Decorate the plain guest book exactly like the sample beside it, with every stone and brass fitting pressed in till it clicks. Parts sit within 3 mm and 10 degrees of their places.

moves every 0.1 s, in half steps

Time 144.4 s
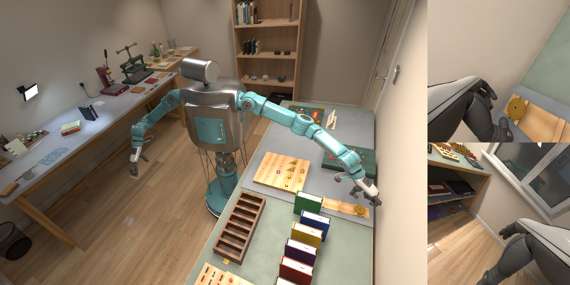C539 R352722479500600500463500407096t515488623i521606624m504606625e346701568 L631738399502600498431503572028t516483607i516424608m506457574e583683482

L496520493498498500500
L498510498
hold
hold
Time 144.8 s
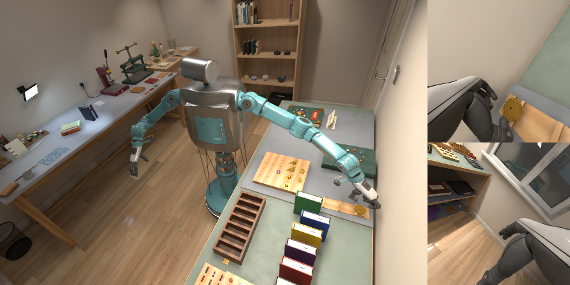C539 R352722479500600500463500407096t515488623i521606624m504606625e346701568 L631742397502600497430504571028t516483607i516424608m506457574e581685481

hold
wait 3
L497506497t499505504i499495504
L495512495
L492514494
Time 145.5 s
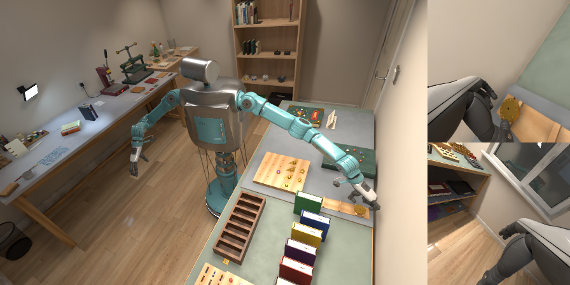C539 R352722479500600500463500407096t515488623i521606624m504606625e346701568 L630744397502600497430504571034t515487610i515419611m506457574e580685480

L492512494
L492512494
L492514494
L495518495
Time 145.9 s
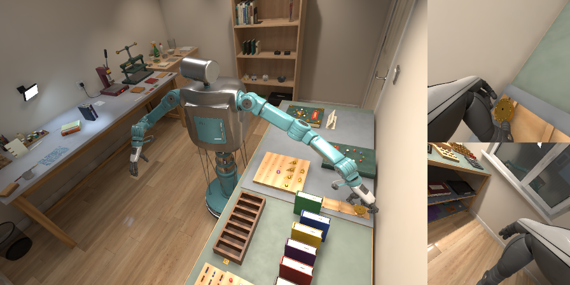C539 R352722479500600500463500407096t515488623i521606624m504606625e346701568 L628747395502600497430503571035t515488610i515419612m506457574e578687478

L500522498
L500518500
L500510500
hold
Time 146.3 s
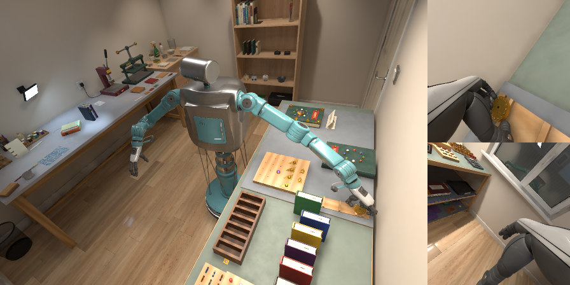C539 R352722479500600500463500407096t515488623i521606624m504606625e346701568 L628750395502600497430503571035t515488610i515419612m506457574e576688477

L500500500
hold
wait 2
Lt501495496i501505496
hold
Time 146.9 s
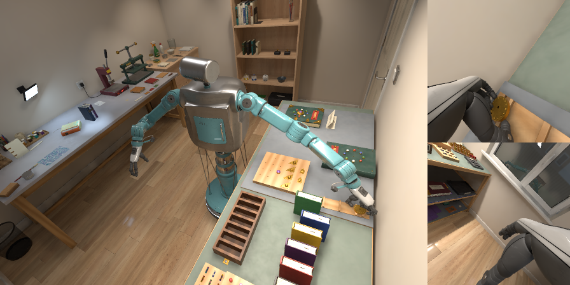C539 R352722479500600500463500407096t515488623i521606624m504606625e346701568 L628750395502600497430504571033t515487610i515420611m506457574e576688477

Li501504497
Lt501496499i501503499
Lt501495500i501505500
Li501505500
Lt500499499i500502499
Lt500497499i500503498m500500498
Lt500495498i501505497m500500497
Lm500500497
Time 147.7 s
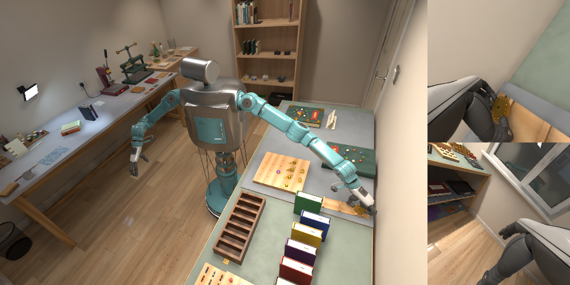C539 R352722479500600500463500407096t515488623i521606624m504606625e346701568 L628750395502600497430504571025t516481606i517426607m506457572e576688477

Lt500494499i501506499m500500497
Lm500500497
Lm500500497
Lm500500497
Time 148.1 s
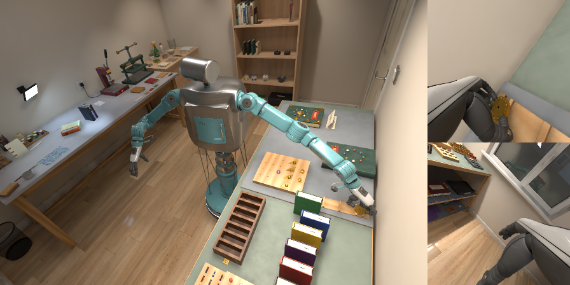C539 R352722479500600500463500407096t515488623i521606624m504606625e346701568 L628750395502600497430504571025t516481607i517426607m506457568e576688477

hold
Lm500500497
L500496500
L500490500m500500497
L500478500
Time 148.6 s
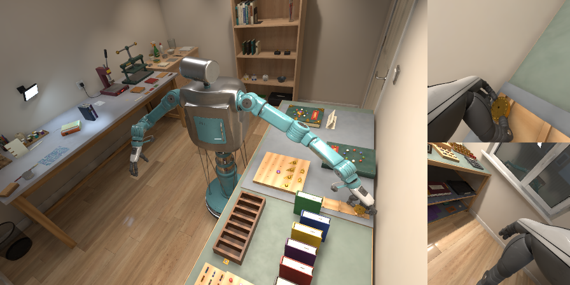C539 R352722479500600500463500407096t515488623i521606624m504606625e346701568 L628749395502600497430504571025t516481607i517426608m506456564e577688477

L500468500m500499498
L501458504
L504450509
L508452527500502500500e534482541
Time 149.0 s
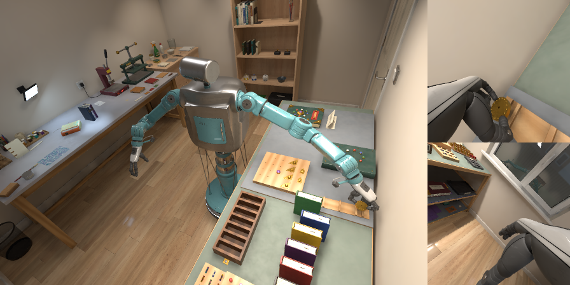C539 R352722479500600500463500407096t515488623i521606624m504606625e346701568 L629741396502600497430504571025t516481607i517426608m506456563e581684481

L514460544e534492558
L519464555e530502561
L521472565500502502500e523512566
L527482584
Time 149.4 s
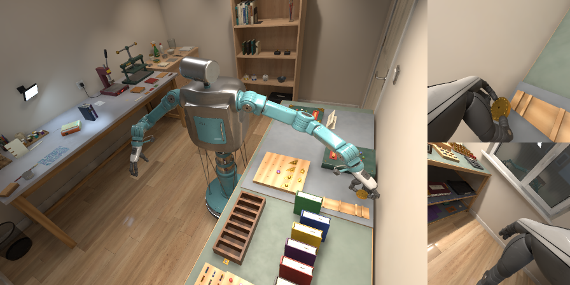C539 R352722479500600500463500407096t515488623i521606624m504606625e346701568 L632733407502600497431503572025t516481607i517426608m506456563e588685494

L535490601502502500500
L542494613502502500500
L543498617500502500500
L544500619500502500500
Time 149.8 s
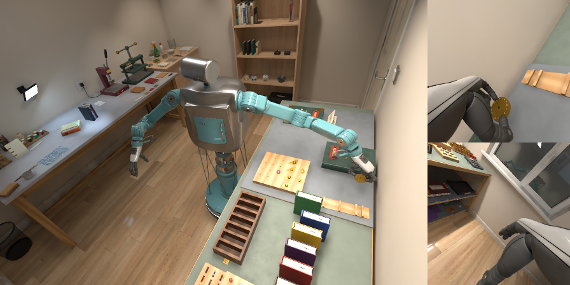C539 R352722479500600500463500407096t515488623i521606624m504606625e346701568 L641732429502600497432503574025t516481607i517426608m506456563e589692512

L542500620500504500500
L542498620e493508577
L542500620500502500500
L542502620502502500500
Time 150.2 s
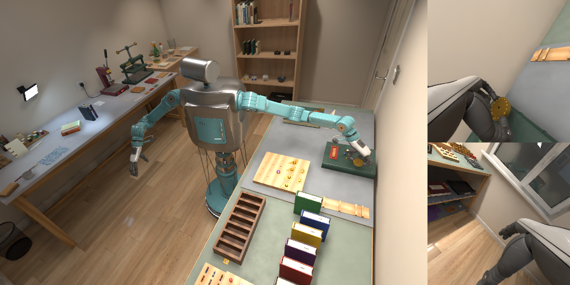C539 R352722479500600500463500407096t515488623i521606624m504606625e346701568 L649732452502600497434504575025t516481607i517426608m506456563e588695529

L540506612502502500500
L530512587500502500500
L519516557500504500500
L511516528
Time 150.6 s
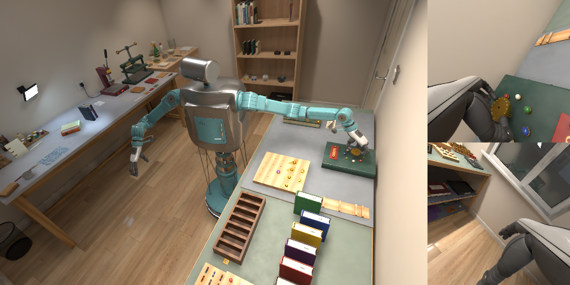C539 R352722479500600500463500407096t515488623i521606624m504606625e346701568 L657734473502600497436504577025t516481607i517426608m506456563e586696537

L505514511
hold
L500502500
hold
hold
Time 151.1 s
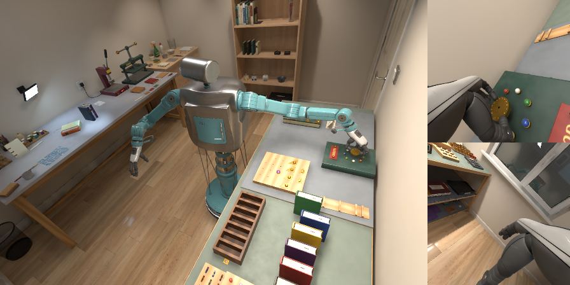C539 R352722479500600500463500407096t515488623i521606624m504606625e346701568 L658736475503600497436504577025t516481607i517426608m506456563e585696537

hold
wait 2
L493510495
L490522490
L492526492
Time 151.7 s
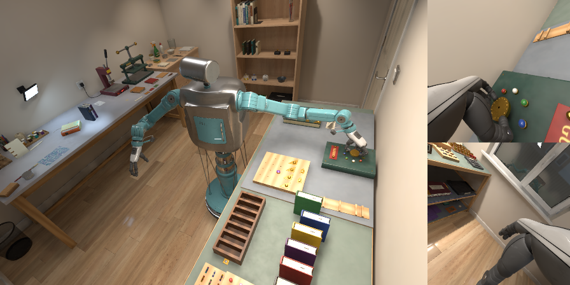C539 R352722479500600500463500407096t515488623i521606624m504606625e346701568 L657738474502600497436504577025t516481607i517426608m506456563e585697537

L497522497
L498516500
L500510500
L500506500
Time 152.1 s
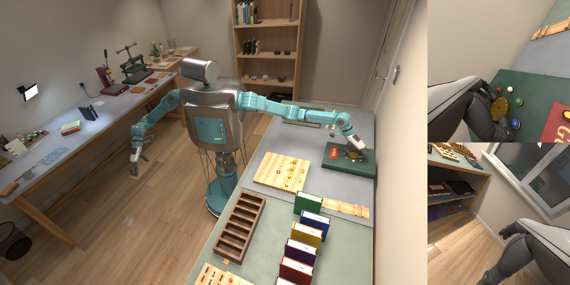C539 R352722479500600500463500407096t515488623i521606624m504606625e346701568 L657742473503600497436504577025t516481607i517426608m506456563e584699537

hold
hold
L500500500500500500500
hold
hold
hold
L500500500
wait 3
Lt501496499i500504499
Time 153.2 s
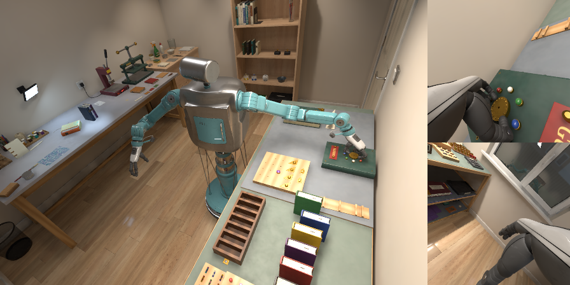C539 R352722479500600500463500407096t515488623i521606624m504606625e346701568 L657741473503600497436504577025t516481607i517426608m506456563e584699537

L500502500t500499500i500501500
L500504500500500502500t500501500i500499500
Lt498502500i500498500
Lt498502500i500498500
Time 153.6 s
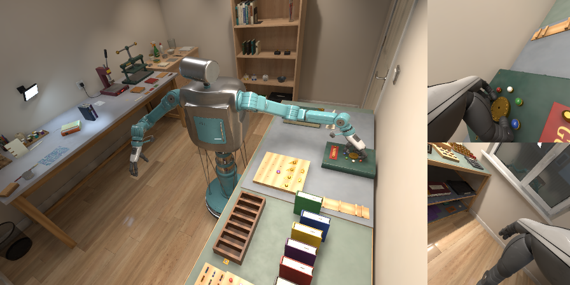C539 R352722479500600500463500407096t515488623i521606624m504606625e346701568 L657742473502600497436504577027t516482607i517425608m506456563e584699536

L500502500t499503501i500497500
Lt500503503i500497501
Lt500502501i499497501m500501502
Lt501502501i499498501m500501503
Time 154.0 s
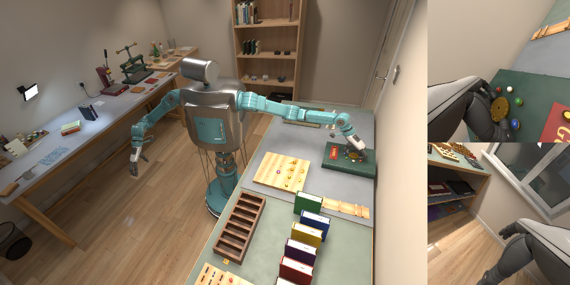C539 R352722479500600500463500407096t515488623i521606624m504606625e346701568 L657742473502600497436504577030t515484608i517422608m506456563e584699536

hold
hold
hold
L500494500t501498499i501503499m500500509
L500486500t501496498i501505499
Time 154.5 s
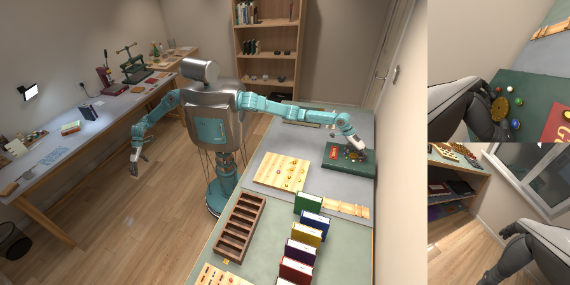C539 R352722479500600500463500407096t515488623i521606624m504606625e346701568 L656742473502600497436503577031t516485608i516421609m506457567e584698536

L500484500
L500486500t500497499i500504500
L500482500i500502499
L494474499500502500500t500496499i500503498m500500498
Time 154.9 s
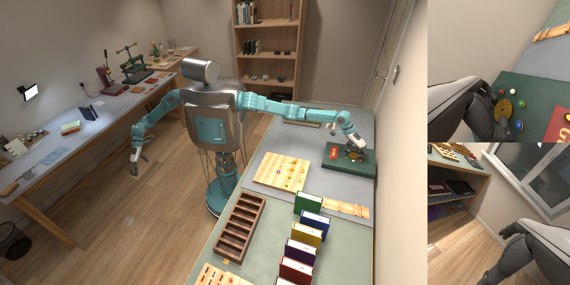C539 R352722479500600500463500407096t515488623i521606624m504606625e346701568 L656738473502600497436503577024t516481606i516427608m506457574e585697537

L472470496500512500500t500501500i500501500m501500500
L445474492500522500500t500499500i500502500m500500499
L411480486500536500500i500499501m500500501
L385488483500546500500
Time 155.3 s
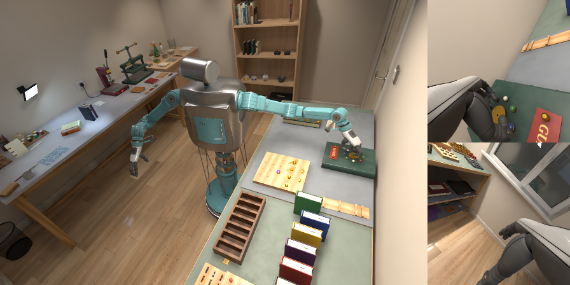C539 R352722479500600500463500407096t515488623i521606624m504606625e346701568 L645733472502600497448504586022t516479606i517428607m506457573e582698543

L373494482500550500500
L370500480500552502500
L370502480500554502500
L370502478500554502500
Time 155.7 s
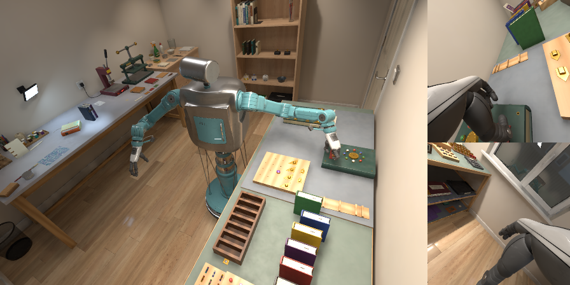C539 R352722479500600500463500407096t515488623i521606624m504606625e346701568 L619732469502600497483504598022t516479606i517427608m506457574e576702551

L368500481500552502500
L370500480501552504500
L370500480501554504500
L370502478500554502500
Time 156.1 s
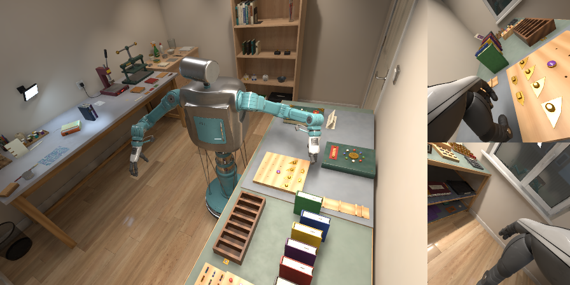C539 R352722479500600500463500407096t515488623i521606624m504606625e346701568 L591732465500600497521503598022t516479606i517427608m506457574e574703553

L368502479500552502500
L370502480498552502500
L372512480498552502500
L383526482500552502500
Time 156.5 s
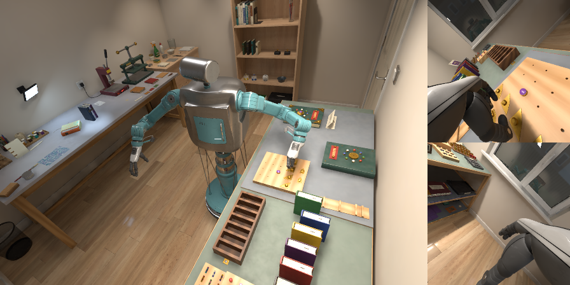C539 R352722479500600500463500407096t515488623i521606624m504606625e346701568 L564733462499600497555503583022t516479606i517427608m506457574e575704549

L417538486500554502500
L455544492500552502500
L483534496500542502500
L494520499500530502500
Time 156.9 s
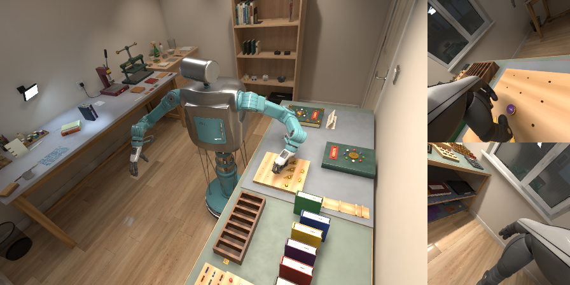C539 R352722479500600500463500407096t515488623i521606624m504606625e346701568 L552740460498600498579503561022t516479606i517427608m506457574e578705542

L498510500500516500500
hold
L502500500
hold
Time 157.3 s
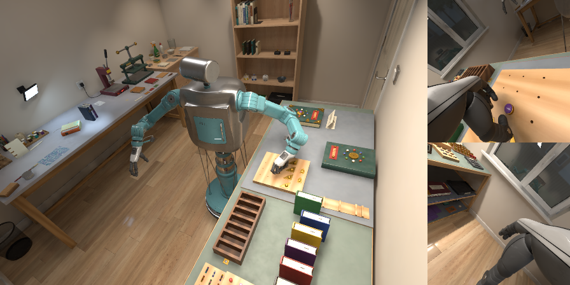C539 R352722479500600500463500407096t515488623i521606624m504606625e346701568 L552742460497600498585503553022t516479606i517427608m506457574e579705541

hold
hold
hold
L495512507t501495500i500505500
L491524514
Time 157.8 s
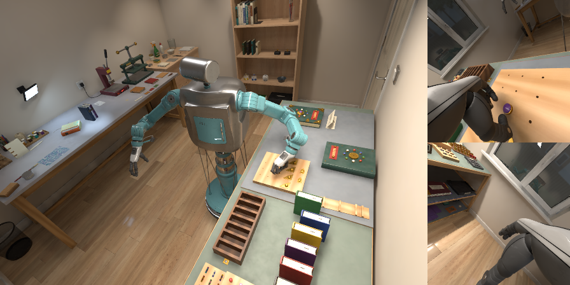C539 R352722479500600500463500407096t515488623i521606624m504606625e346701568 L551744461497600498585503553019t517476606i517430608m506457574e578705541

L492528512i501505500
L497526507i501505500
L500516502i500505500
Lt500499500i500505500
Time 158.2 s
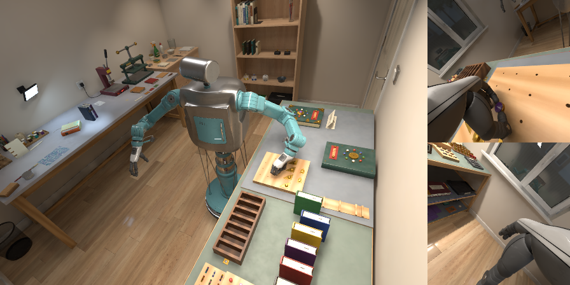C539 R352722479500600500463500407096t515488623i521606624m504606625e346701568 L551748462497600498585503553013t517473606i518436608m506457574e576706543

Lt500497500i500505500
Lt501496500i501505500
Lt500496500i500501500
L500502500t500500499i500501499
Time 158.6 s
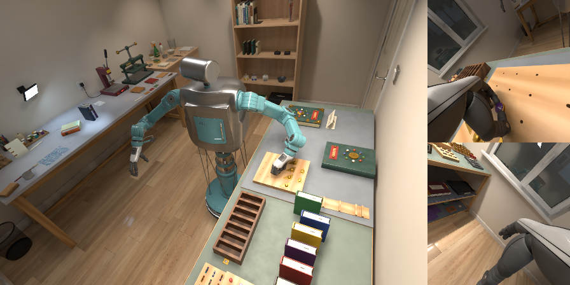C539 R352722479500600500463500407096t515488623i521606624m504606625e346701568 L551747462497600498585503553009t517471606i518438608m506457574e576706543

Lt500499499i500502498m500500497
hold
Lt500498500i500503499m500500497
Lm500500497
hold
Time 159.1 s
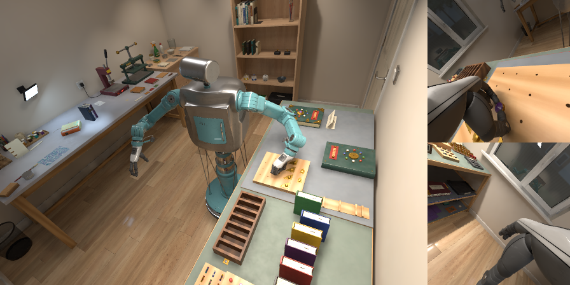C539 R352722479500600500463500407096t515488623i521606624m504606625e346701568 L551748462497600498585503553009t517470606i518438608m506456570e576706543

Lm500500497
hold
hold
L500500500
L500496500
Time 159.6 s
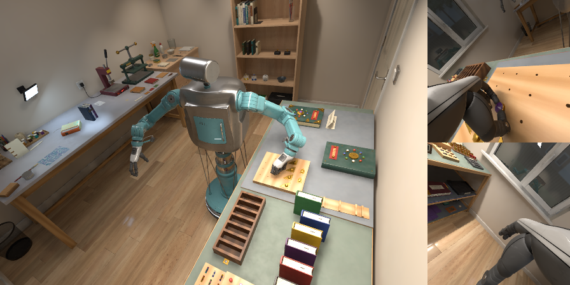C539 R352722479500600500463500407096t515488623i521606624m504606625e346701568 L551747462497600498585503553008t517470606i518438608m506456567e576706543

L500492500
L500488498
L500480498
L502470500500498500500
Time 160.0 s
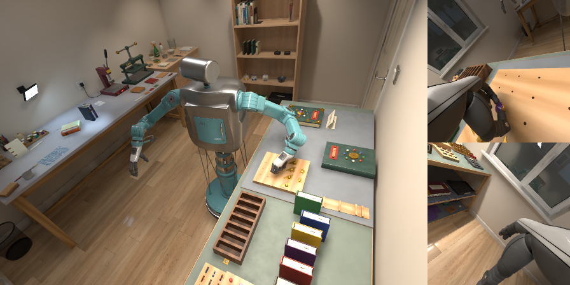C539 R352722479500600500463500407096t515488623i521606624m504606625e346701568 L551744462497600498585503553008t517470607i518438608m506456567e577705543

L507460503500490500500
L517452504500480500500
L553452506500468500500
L589458512500460500500
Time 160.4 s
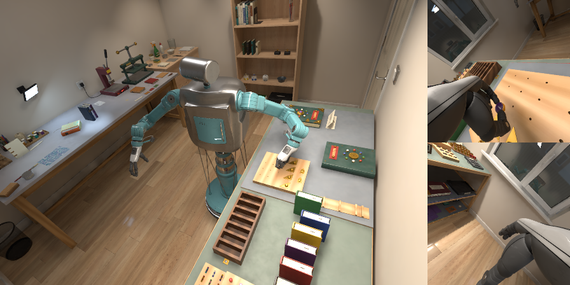C539 R352722479500600500463500407096t515488623i521606624m504606625e346701568 L558734463498600498574503567008t517470607i518438608m506456567e578703546

L610474516500454500500
L617490516500454500500
L619498516500454500500
L619500516500454500500
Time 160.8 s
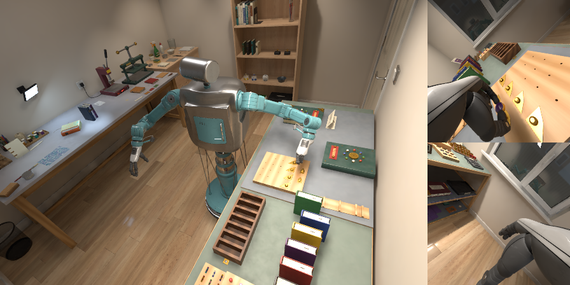C539 R352722479500600500463500407096t515488623i521606624m504606625e346701568 L583732466498600497548504588008t517470607i518438608m506456567e576701552

L619500518500454498500
L617502518500454498500
L617502516502452498500
L619500516502452498500
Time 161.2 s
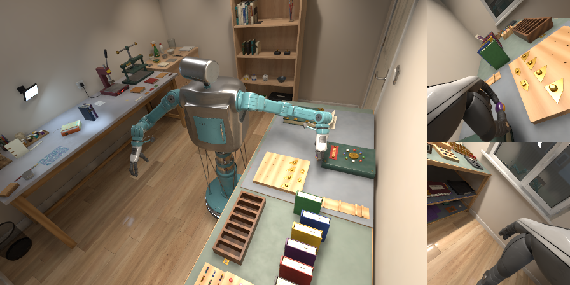C539 R352722479500600500463500407096t515488623i521606624m504606625e346701568 L608732469499600497515503599008t517470607i518438608m506456567e577700552

L619500516500454498500
L619500516500454498500
L618500514502454498500
L618502514502454498500
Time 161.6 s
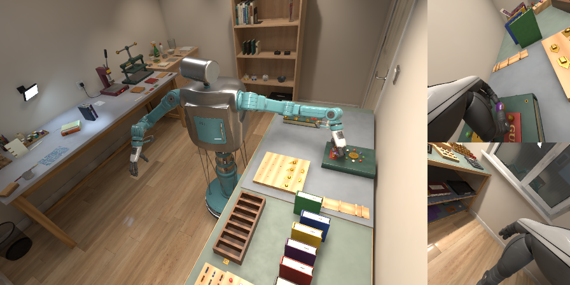C539 R352722479500600500463500407096t515488623i521606624m504606625e346701568 L633732472500600497482503598008t517470607i518438608m506456567e581697547

L619502516500452498500
L614502515500452498500
L593504512502454498500
L567506507502456498500
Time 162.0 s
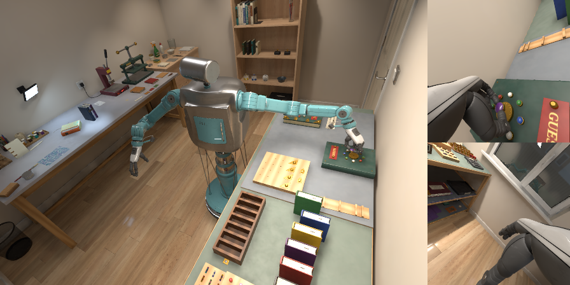C539 R352722479500600500463500407096t515488623i521606624m504606625e346701568 L653732475500600497454503589008t517470607i518438608m506456567e586693540

L540508503502462498500
L518508500502472498500
L506506499500486498500
L502502498500496498500
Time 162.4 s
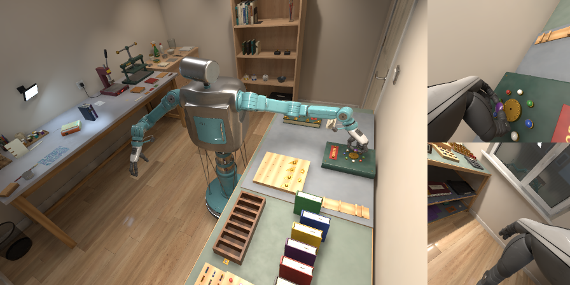C539 R352722479500600500463500407096t515488623i521606624m504606625e346701568 L659734475502600497436503577008t517470607i518438608m506456567e587693538

hold
hold
hold
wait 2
L493506495
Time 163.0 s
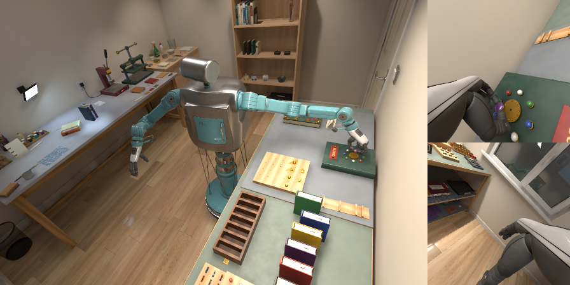C539 R352722479500600500463500407096t515488623i521606624m504606625e346701568 L659734475502600497437504577008t517470607i518438608m506456567e586693538

L486510491
L488512492
L495512495
L500514498
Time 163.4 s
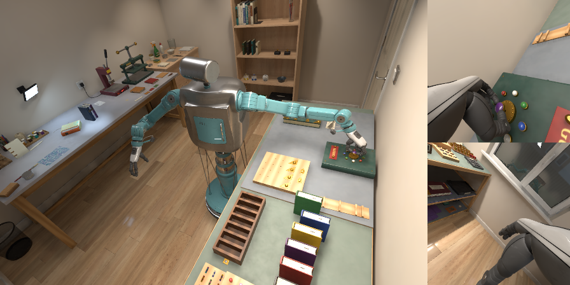C539 R352722479500600500463500407096t515488623i521606624m504606625e346701568 L657737474502600497437504577008t517470607i518438608m506456567e585695538

L500516500
L500512502
L500508502
L502506500
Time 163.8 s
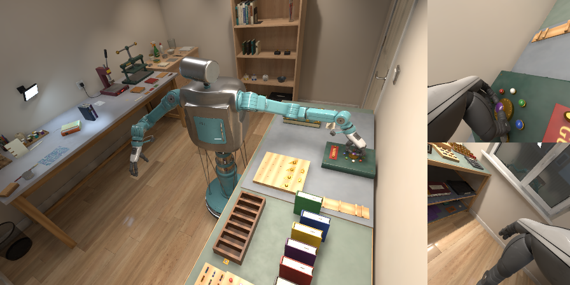C539 R352722479500600500463500407096t515488623i521606624m504606625e346701568 L657739474502600497436504577008t517470607i518438608m506456567e585696538

hold
L500504500
hold
hold
hold
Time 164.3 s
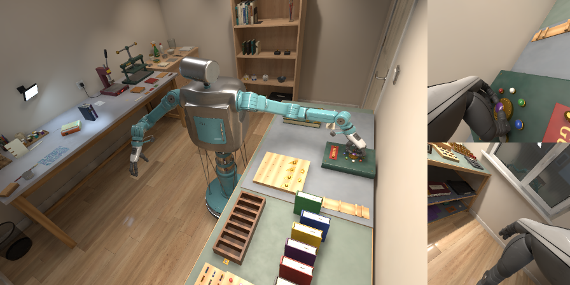C539 R352722479500600500463500407096t515488623i521606624m504606625e346701568 L657740474502600497437504577008t517470606i518438608m506456567e585696538

L500502500i500501500
Lt500501500i500501500
Li500499500
L500498500t500502500i500498500
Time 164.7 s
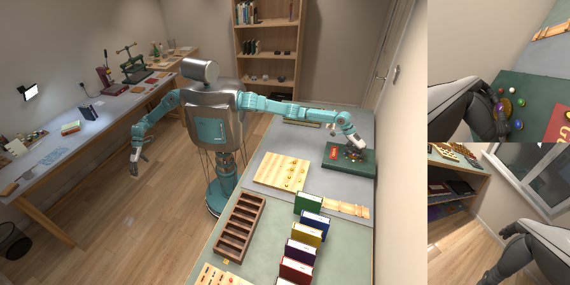C539 R352722479500600500463500407096t515488623i521606624m504606625e346701568 L657740474502600497437504577009t517471607i518438608m506456567e585696538

L500494500t500503500i500497500
L498490500t500503500i500497500
L498482500t499505500i499493500m500500503
L495474497m500500505
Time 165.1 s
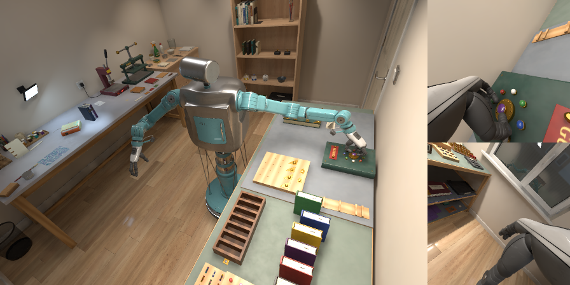C539 R352722479500600500463500407096t515488623i521606624m504606625e346701568 L657737474502600497436504577017t517476606i517432608m506457569e585696538

L475472487498508502500m500500505
L450476479497518505500
L423482468495528507500m500500502
L403488461494536510500
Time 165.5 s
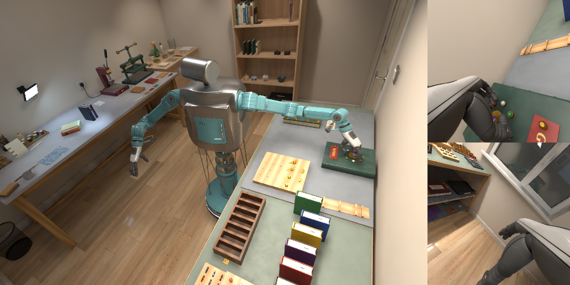C539 R352722479500600500463500407096t515488623i521606624m504606625e346701568 L644732468498600495449503586020t516477606i517429608m506457573e584696541

L393496455494540512500
L393500453494540512500
L393500453495540513500
L393500453497542513500
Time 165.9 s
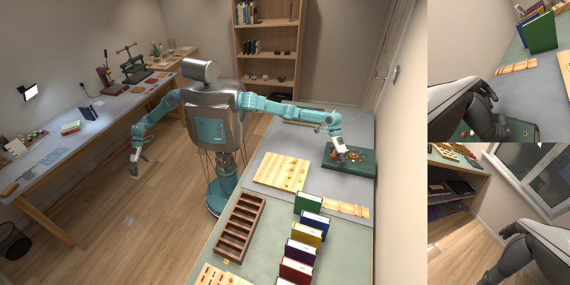C539 R352722479500600500463500407096t515488623i521606624m504606625e346701568 L621732459489599494475503597020t516477606i517429608m506457574e581700543

L393502453497542513500
L393502453499540513500
L395500452499540515500
L395502452499542515500
